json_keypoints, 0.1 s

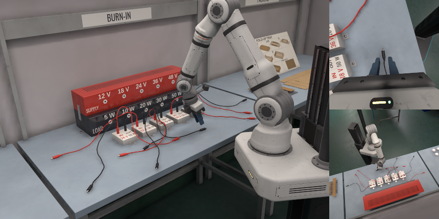R 263 -336 59, -34 -14 -93, -38 93 0, 23. Base. Camera 547 1020 708, -8 -92 -39, -99 10 -4
{"arm": {"points": [304.4, -319.4, 170.5, 271.5, -356.4, 59.1, 255.2, -316.3, 59.0]}, "base": [0.0, 0.0, 0.000]}

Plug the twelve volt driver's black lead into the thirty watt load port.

{"arm": {"points": [294.5, -322.6, 148.4, 263.7, -361.5, 37.0, 245.2, -322.3, 36.8]}, "base": [0.2, 0.0, 0.000]}
